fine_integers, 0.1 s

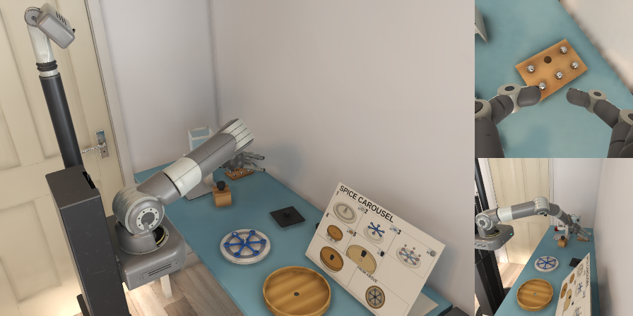R 687 517 72, 44 48 -75, 80 -59 9, 32, tips 0 -29 158, 30 124 157, 0 26 160, -30 124 157. Camera -187 -1024 1073, 44 76 -47, 85 -52 -5
68734,51703,7210,-24230,-12770,-9668,3152,0,-2854,15810,3034,12450,15708,0,2628,16037,-3034,12449,15720

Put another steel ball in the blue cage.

69034,54230,5075,-23885,-13217,-9379,3185,0,-2837,15815,3034,12456,15701,0,2703,16029,-3034,12459,15742
